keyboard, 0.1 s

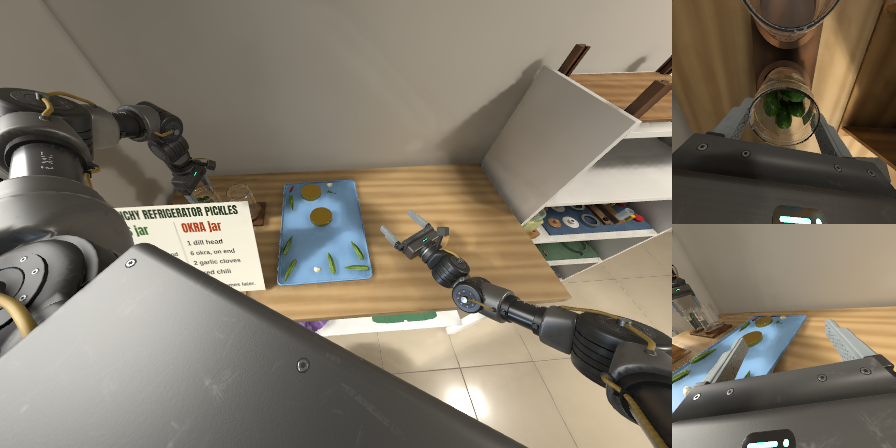R 203 582 439, -53 5 84, 84 0 54, 108. L -479 592 563, 0 100 1, -11 1 -99, 82. Base. Head 26 53. Camera 720, 0 80 59, 100 0 0

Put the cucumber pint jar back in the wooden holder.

L> a1 r1 z27
